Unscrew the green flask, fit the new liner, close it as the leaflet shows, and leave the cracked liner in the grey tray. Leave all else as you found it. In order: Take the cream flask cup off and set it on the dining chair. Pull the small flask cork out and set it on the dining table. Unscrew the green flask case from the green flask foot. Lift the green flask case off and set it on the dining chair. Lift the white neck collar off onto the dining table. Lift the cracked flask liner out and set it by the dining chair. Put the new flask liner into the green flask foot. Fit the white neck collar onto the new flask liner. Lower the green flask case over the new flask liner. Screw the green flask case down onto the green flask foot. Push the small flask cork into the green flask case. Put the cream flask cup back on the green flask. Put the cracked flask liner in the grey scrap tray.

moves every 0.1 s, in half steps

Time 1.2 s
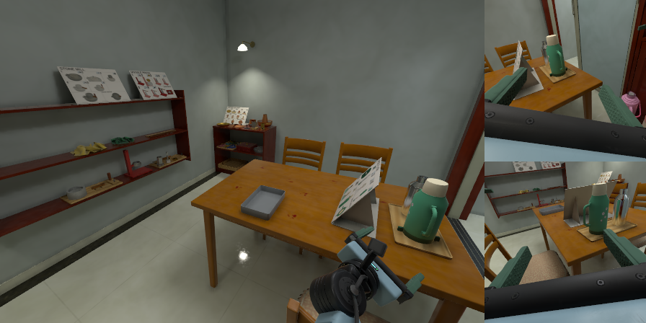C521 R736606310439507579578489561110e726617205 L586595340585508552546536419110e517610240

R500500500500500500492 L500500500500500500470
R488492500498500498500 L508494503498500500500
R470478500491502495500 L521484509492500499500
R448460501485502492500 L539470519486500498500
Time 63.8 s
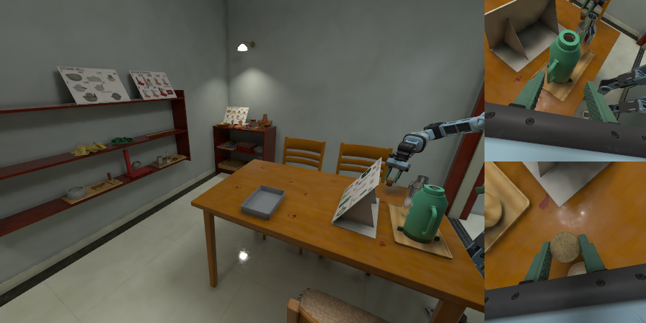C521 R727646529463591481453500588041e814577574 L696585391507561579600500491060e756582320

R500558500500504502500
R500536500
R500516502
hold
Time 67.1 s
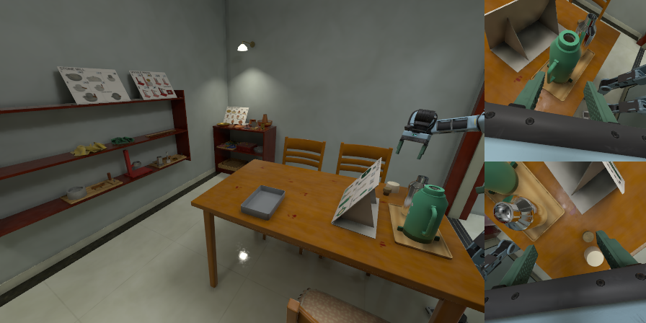C521 R724596506479597488449499586090e785570565 L696585391507561579600500491060e756582320

R466470404503498492500e401464439
R466468402503498494500e409440440
R468468401503496494500e416438435
R468468403503496494500e423440428
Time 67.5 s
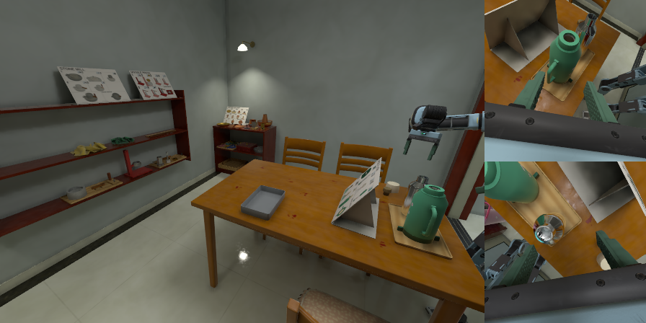C521 R716589485485598491447499585090e764559551 L696585391507561579600500491060e756582320

R468470403503498494500e430448419
R466468404503498494500e439442414
R466470404503498494500e447448407
R466468404503498494500
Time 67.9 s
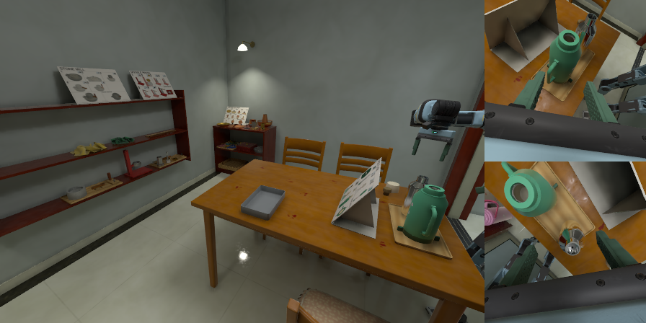C521 R709582463490599494446500584090e750547532 L696584391507561579600500491060e756582320

R468472403503496494500e463458396
R469476409503496495500e474450401
R472486415503498495500
R479514434503498494500
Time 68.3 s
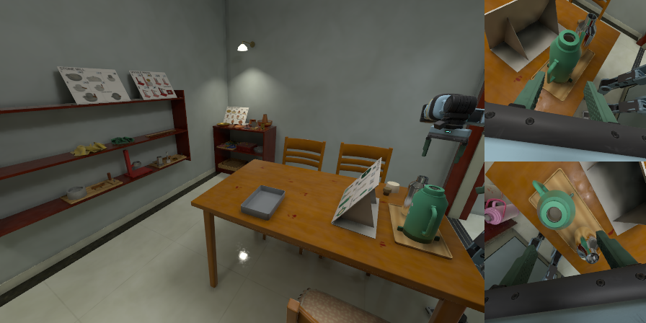C521 R702577443496600497444500583090e744538509 L696585391507561579600500491060e756582320

R483540454503498495500
R490564475501498496500
R497576490501498496500
R500562500
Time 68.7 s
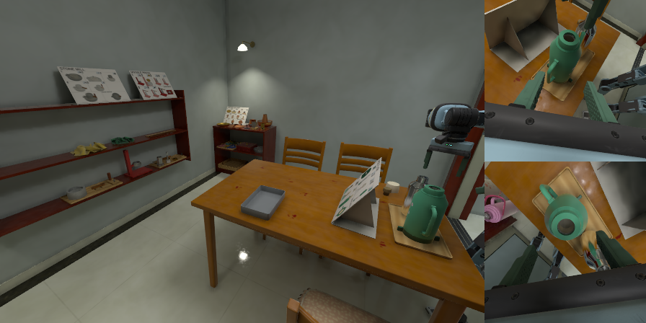C521 R700590436500600500443500582090e743544500 L696585391507561579600500491060e756582320

R500538502
R500518500
hold
R500500500
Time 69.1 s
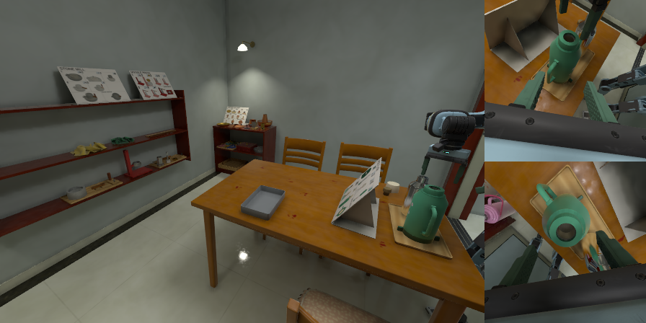C521 R700595436500600500443500582090e743547501 L696585391507561579600500491060e756582320

hold
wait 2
R500514500 L501518504502500500482
R498530502 L499542508
R498546502 L499568510506502499500
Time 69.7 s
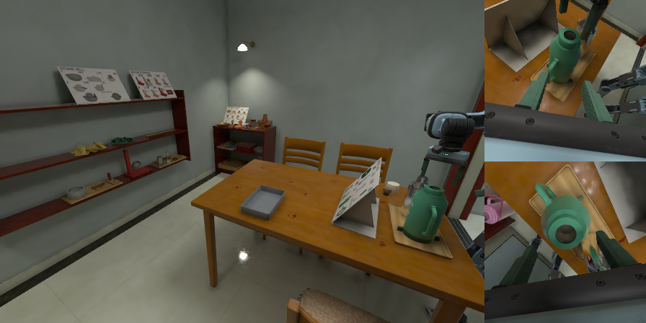C521 R700598437500600500443500582090e743548501 L696589392507561579600500491045e758584320

R498552500 L500584514510502501500
R500550500 L500596516510500501500
R500538500502500500500 L500596516510500499500
R500524500 L500596516510500499500
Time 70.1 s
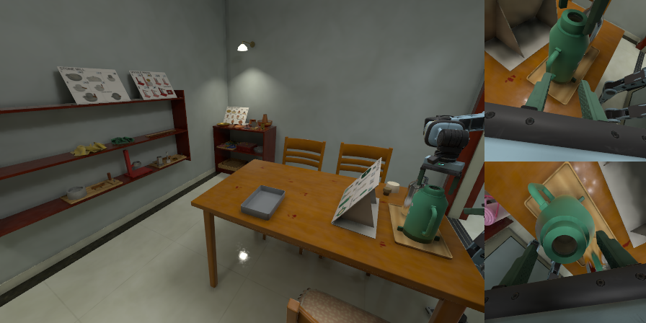C521 R700608437500600500443500582090e743554501 L696609395509554584599500490042e762593323

R500516500500500500460 L498598516510500499500
R500508500500500500460 L498598516508500499500
R500502500500500500461 L501596518506500501500
L501594520504500501500
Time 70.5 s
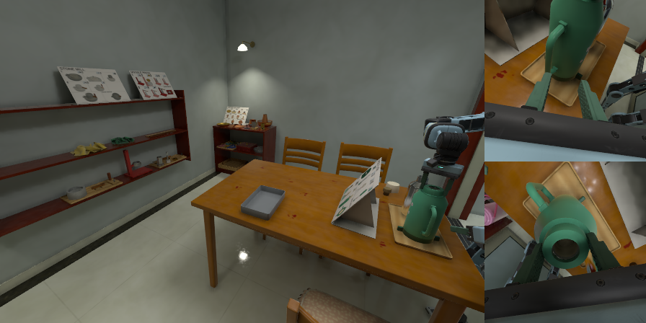C521 R700610437500600501443500582064e743555500 L696630399509548587599500490042e765601330

L501590520e504532540
L502570516
L501544510500498500500
R500500500498508500500 L499518504
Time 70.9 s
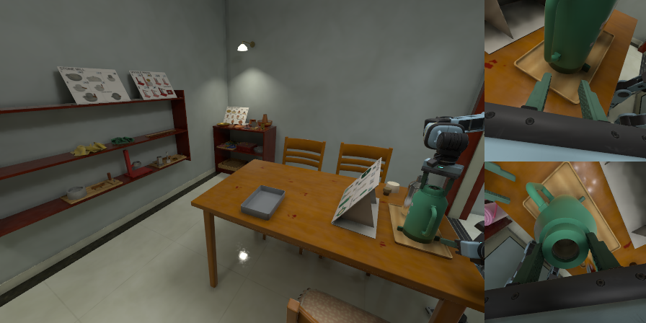C521 R700610437500600501443500582064e743555501 L696646402509547588599500490042e765606337

R500500500500516500500
R502500500500524498500
R500500500498534498500 L500500498
R500498500498538500500
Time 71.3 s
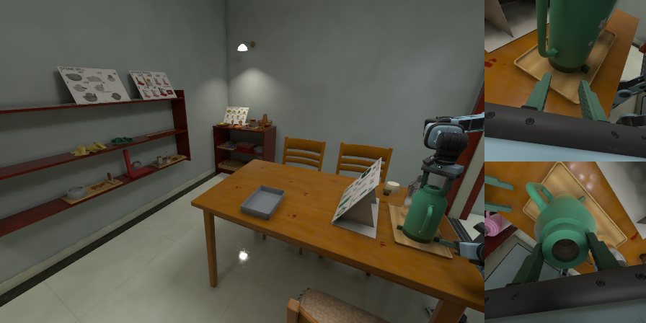C521 R700610437500600501459500591064e743555501 L697646402508547588600500490042e765606337

R502498498498538500500 L500500500
R502498498498536498500
R500498500500536498500
R500498500500536498500
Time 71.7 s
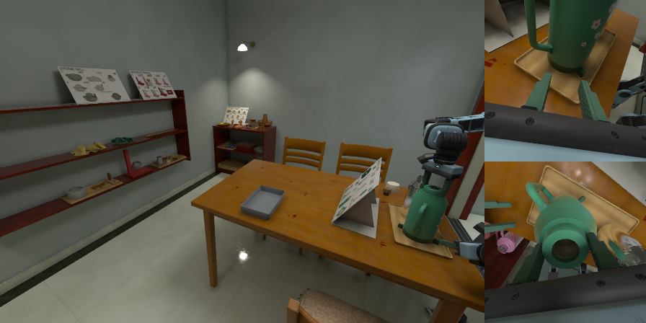C521 R700610437500600500486500599064e743556501 L696646402508547588600500490042e765606337

R502498500500538498500
R502498500500538500500
R500498500498536500500
R500498500498536500500
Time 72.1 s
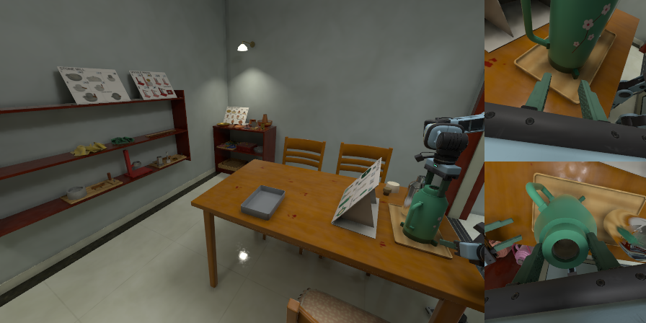C521 R700610437500600500515500599064e743556501 L696646402508547588600500490042e765606337

R500500500500536500500
R502500498500536500500
R500500498498536500500
R500500500498528500500
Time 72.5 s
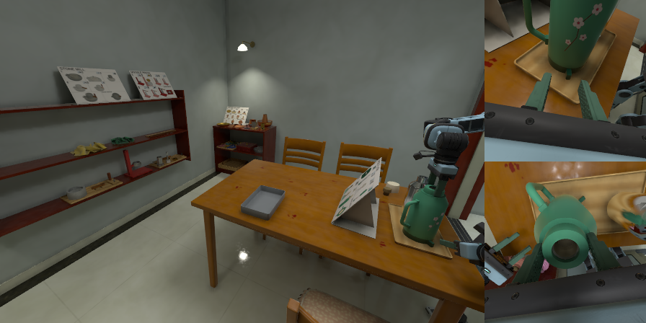C521 R700610437500600500542500591064e743557501 L697646402508547588600500490042e765606337

R500500500498520500500
hold
hold
hold
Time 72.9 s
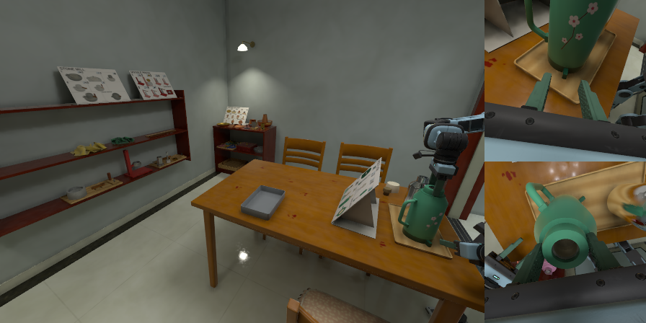C521 R700610437500600500549500587064e743557501 L697647402508547588600500490042e765606337

L502512512
L506528525
R500500498498502500500 L508544539
L509554547
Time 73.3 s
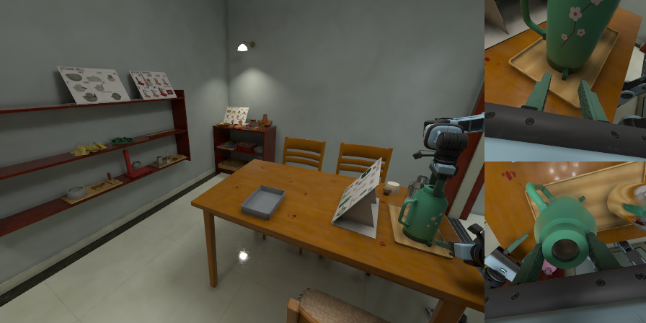C521 R700610437500600500550500587064e743557501 L698652407508547588600500490042e765608341

L509554551502498498500
L507550550
L506536540
L502522532
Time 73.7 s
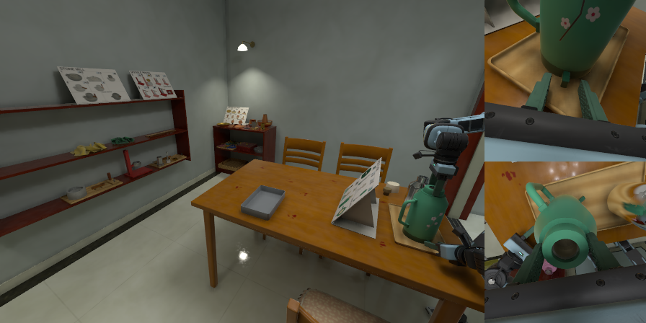C521 R700610437500600500550500587064e743557501 L699663418508546588600499491042e765611350

L501514522
L500508514
L501504506
hold
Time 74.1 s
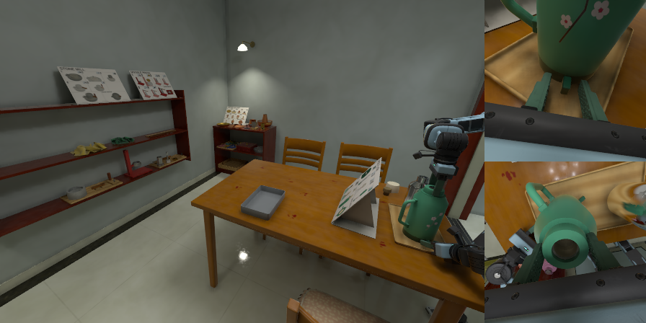C521 R700610437500600500550500587064e743557500 L700665421508547588600500491042e764612352

L502500498500500500460
L500500500500500500460
L500500500500500500468
hold
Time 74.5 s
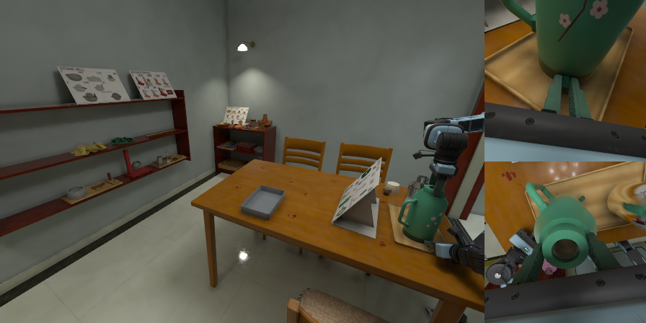C521 R700610437500600500550500587064e743557501 L700665421508547588600500491012e764612352

R500500500
hold
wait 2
R500500500500456500500
R500500500500412500500
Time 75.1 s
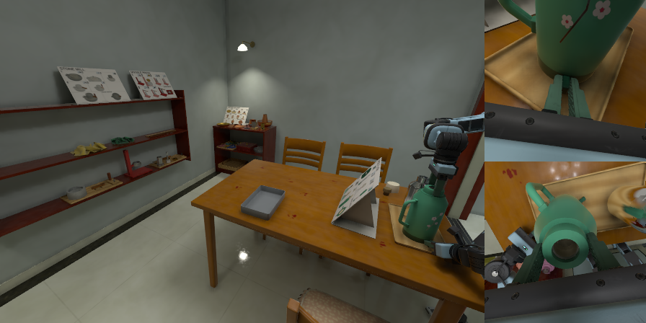C521 R700610437500600500539500592064e743556501 L700665421508547588600499491011e764612352

R500500500500398500500
R500500500500398500500
R500500502500396500500
R500500502500398500500
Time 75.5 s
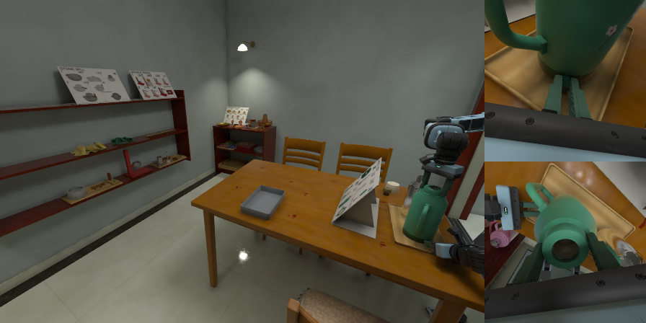C521 R700610437500600500462500593064e743555500 L700665421508547588600500491011e764612352

R500500502500398500500
R500500502500400500500
R500500502500398500500
R498500502500398500500
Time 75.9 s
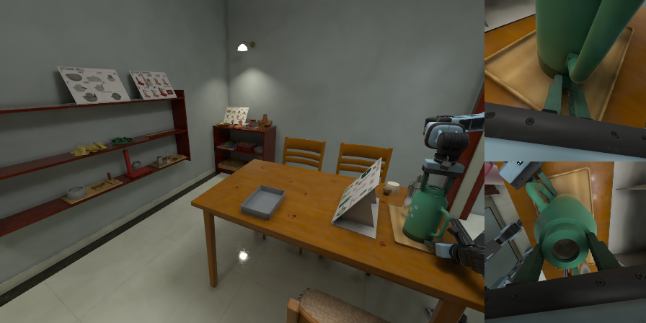C521 R700610436500600501408500540064e743553500 L700665421508547588600499491011e764612352

R498500502500398500500
R499500504500400500500
R499500504500398500500
R499500504500398500500
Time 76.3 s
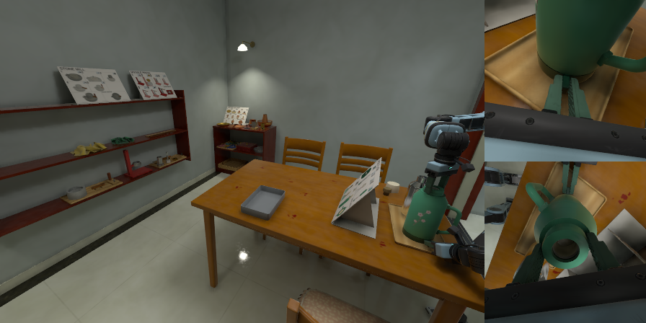C521 R700610436500600501407500464064e743552500 L700665421508547588600499491011e764612352

R498500502500400502500
R496500503500400502500
R496500503500400500500
R496500503498398502500
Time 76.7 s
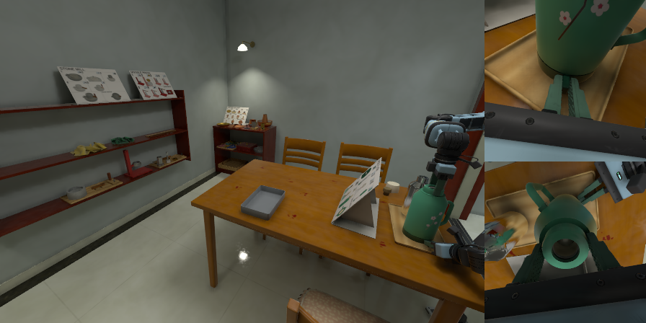C521 R700610437500600501458501409064e743551501 L700665421508547588600499491011e764612352

R496500503498398502500
R496500501498398502500
R496500501500398502500
R498500498498406502500
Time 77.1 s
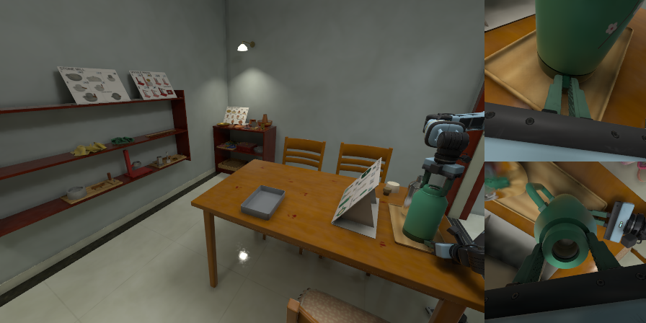C521 R700610437500600500535500406064e743551501 L700665421508547588600499491011e764612352

R498500500498442500500
R498500498500480500514
hold
hold
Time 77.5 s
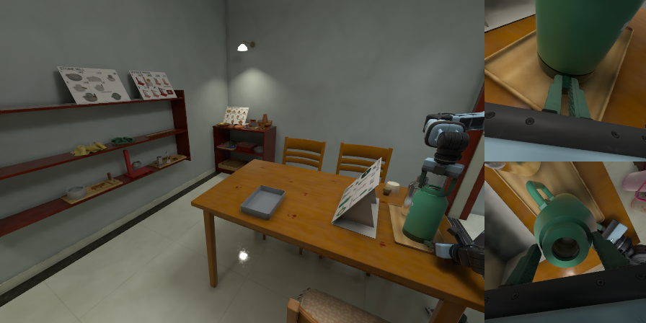C521 R700610437500600500558501419078e743550501 L700665421508547588600499491011e764612352

hold
R500500502498508500500
R500500500500544500500
R500500500500582500500
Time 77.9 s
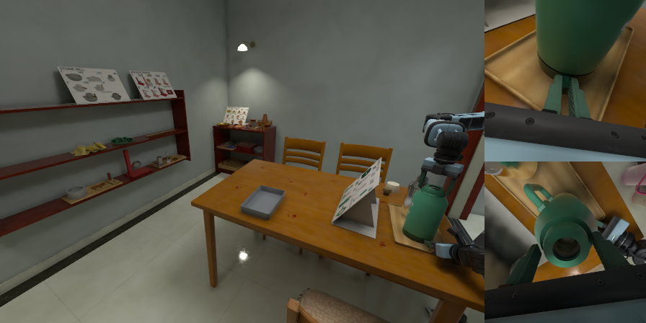C521 R700610437499600500546500411078e743550501 L700665421508547588600499491011e764612352

R500500498500600500500
R500502500500602498500
R500502500500604498500
R500500502500602500500
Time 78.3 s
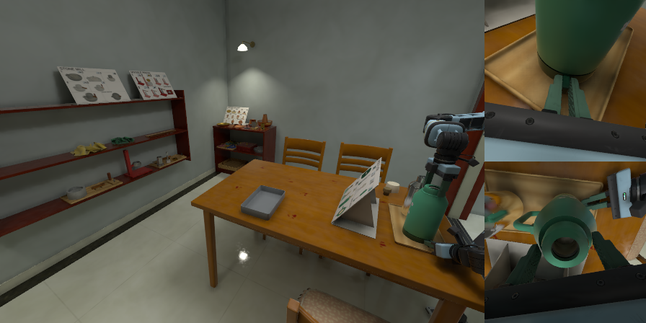C521 R700610437500600500471500404078e743551501 L700665421508547588600499491011e764612352

R500500500500602500500
R500500500500602500500
R500500500500602500500
R500500500500602500500
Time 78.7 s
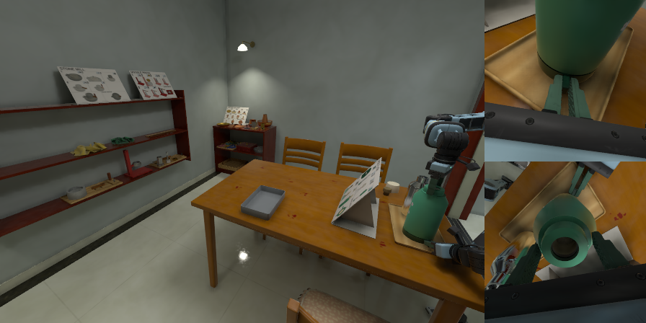C521 R700610437500600500412500453078e743552501 L700665421508547588600499491011e764612352

R500500500500602500500
R500500500500602500500
R500500500500602498500
R500500500500602498500e502512500
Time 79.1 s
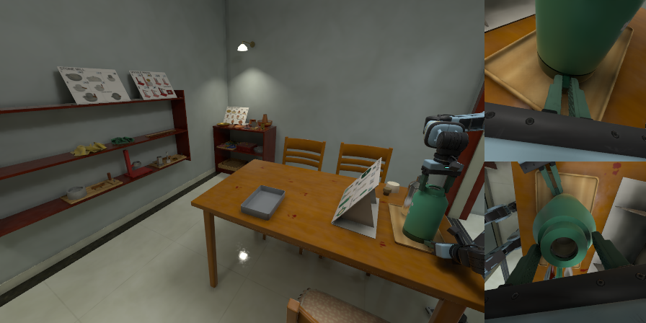C521 R700610437500600500404500529078e743552501 L700665421508547588600499491011e764612352

R502500500500600500500
R502502500500600500500
R500500500500602500500
R500500500500602500500
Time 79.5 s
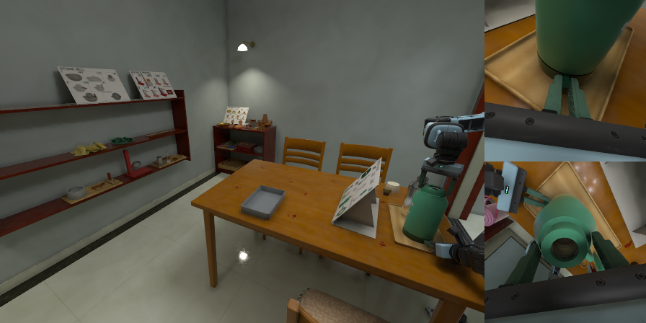C521 R700610437500600500452500588078e743554501 L700665421508547588600499491011e764612352

R500500500500602500500
R500500500500602498500
R500500500500602498500
R500500500502602500500
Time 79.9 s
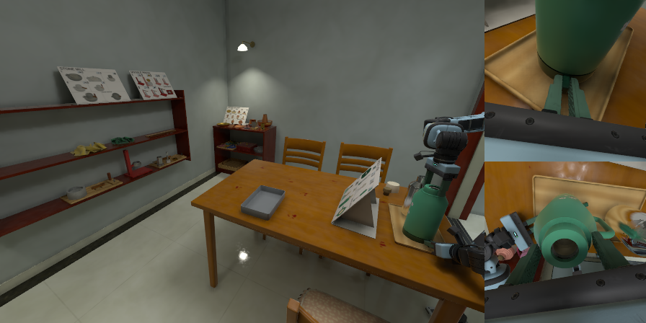C521 R700610437501600499527501596078e743556501 L700665421508547588600499491011e764612352

R500500500502604500500
R500500500500602500500
R500500500500602500500
R500500500500596500500
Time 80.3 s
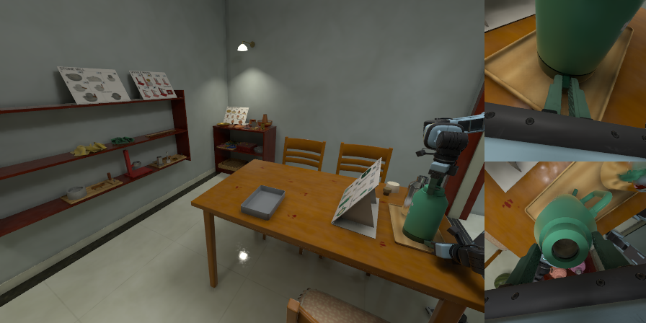C521 R700610437500600500587500549078e743557501 L700665421508547588600499491011e764612352

R500502500500560500500
hold
hold
R500500500500500500466
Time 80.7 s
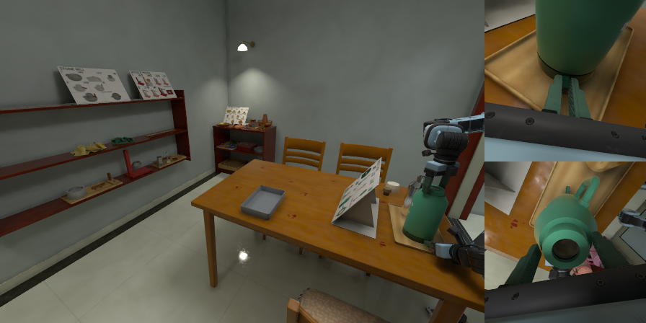C521 R700610437500600500597500524078e743558501 L700665421508547588600499491011e764612352

hold
hold
hold
R500500500500492500500
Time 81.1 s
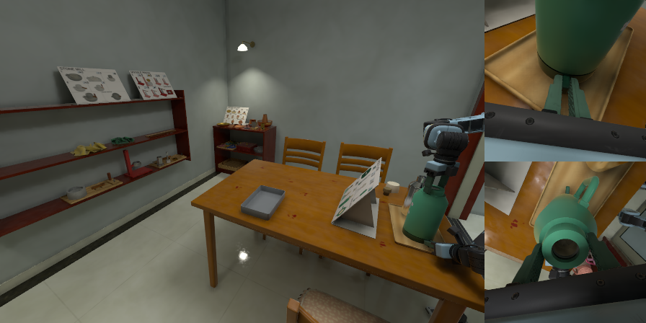C521 R700610437500600500597500524064e743558501 L700665421508547588600499491011e764612352

R500498500500456500500
R500498500500416500500
R500498500500398500500
R500498500500396500500
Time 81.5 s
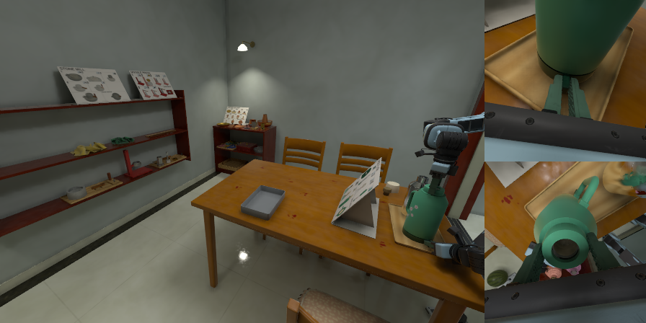C521 R700610437500600500571500570064e743556501 L700665421508547588600500491011e764612352

R500498500500396500500
R500498500500394500500
R500498500500396500500
R500498500500396500500
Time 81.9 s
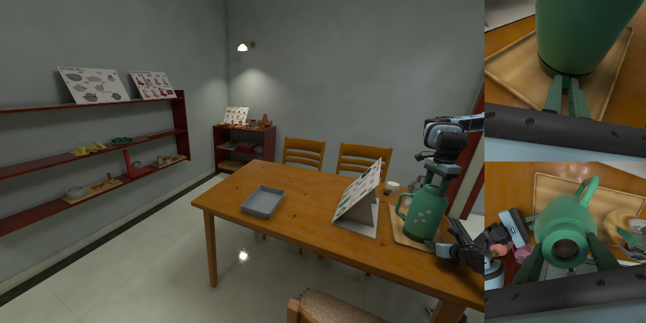C521 R700610437501600500500500600064e743555501 L700665421508547588600500491011e764612352

R500498502500396502500
R500498502500396502500
R500498502500396500500
R500498502500396500500
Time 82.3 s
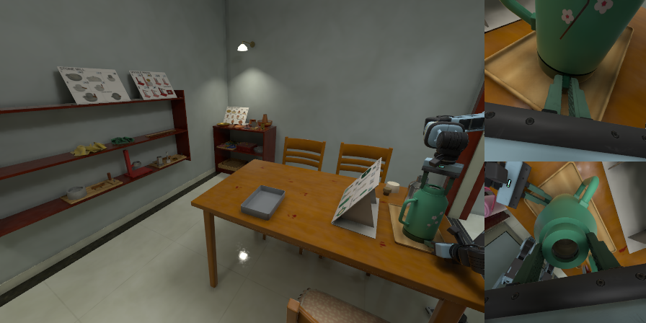C521 R700610437501600500428500570064e743553501 L700665421508547588600500491011e764612352

R500498502500396502500
R498498502500396502500
R498498502500396500500
R498498502500396500500
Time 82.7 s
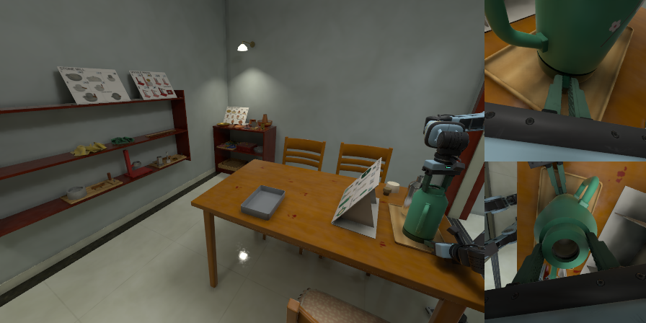C521 R700609437501600501400501497064e743552500 L700665421508547588600499491011e764612352

R498498502500396502500
R498498502500396502500
R498498502498396502500
R498498502498396502500
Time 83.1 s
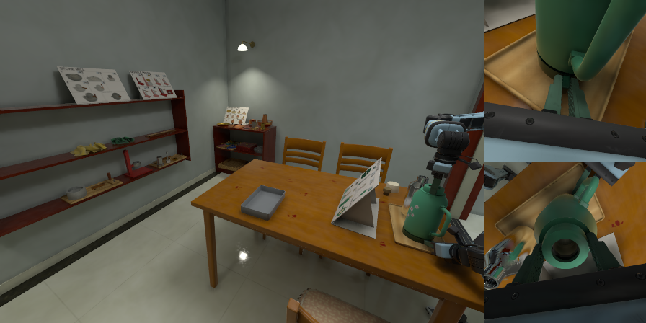C521 R700609437500600501432501426064e743551501 L700665421508547588600499491011e764612352

R496498501498396502500
R496498501498394502500
R498498500498396502500
R498498500498404502500
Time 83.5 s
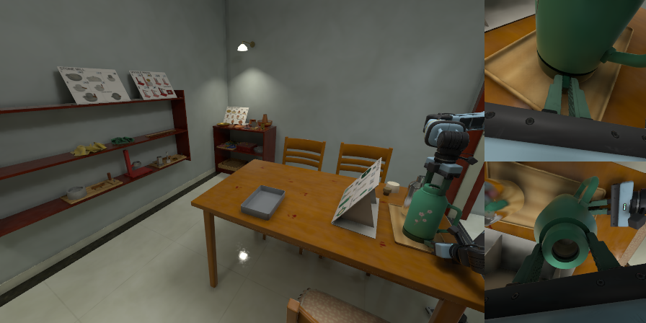C521 R700609437500600501506501400064e743550501 L700665421508547588600499491011e764612352

R498498498498440502500
R498498498498480500500
hold
hold
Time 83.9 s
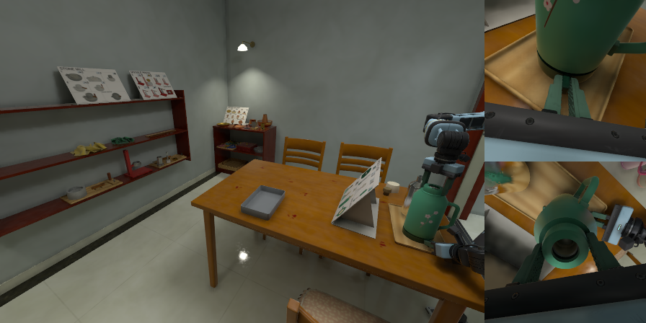C521 R700609437500600501532501405064e743550501 L700665421508547588600499491011e764612352

R500498500498500500514
hold
hold
hold
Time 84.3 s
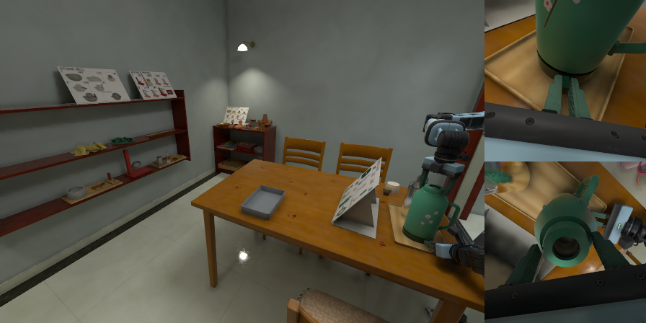C521 R700609437500600500532500405078e743550501 L700665421508547588600499491011e764612352

R500502500500508500500
R500502500500544500500
R500500500500582500500
R500500500500598500500
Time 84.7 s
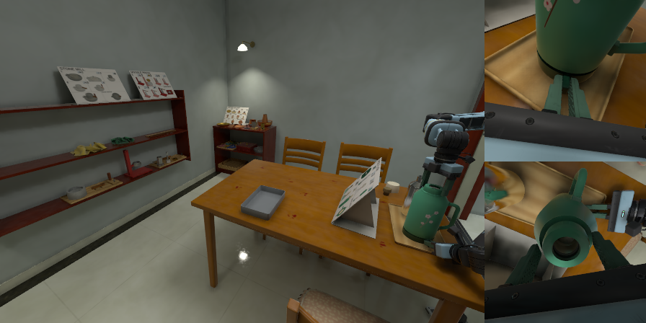C521 R700609437500600500500500400078e743550501 L700665421508547588600499491011e764612352

R500500500500602500500
R502500500500602498500
R500500500500602498500
R500500500500604500500
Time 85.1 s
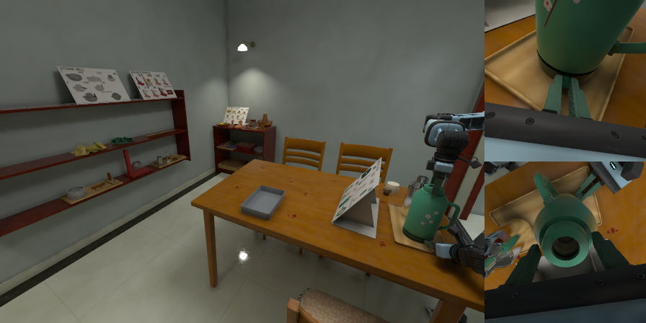C521 R700609437500600500430500429078e743551501 L700665421508547588600499491011e764612352

R500500498500602500500
R500500500500602500500
R500500500500604500500e502510500
R500500500500604500500
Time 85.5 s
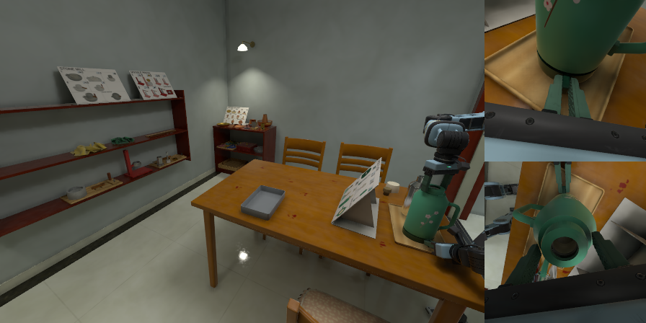C521 R700609437500600500400500500078e743552501 L700665421508547588600499491011e764612352

R500500500500600500500
R500500500500602500500
R500500500500604500500
R500500500500602498500
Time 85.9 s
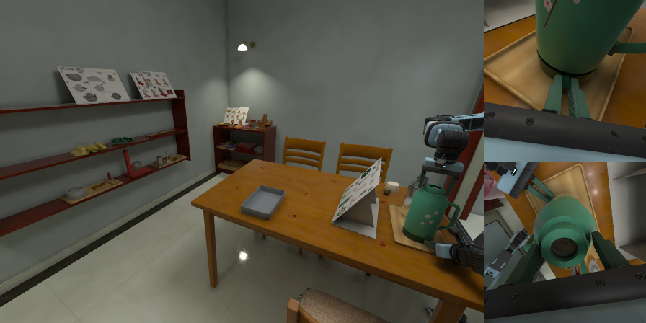C521 R700609437500600500429500570078e743553501 L700665421508547588600499491011e764612352

R500500500500602498500
R500500500500602500500
R502500500500602500500
R502500500500602500500
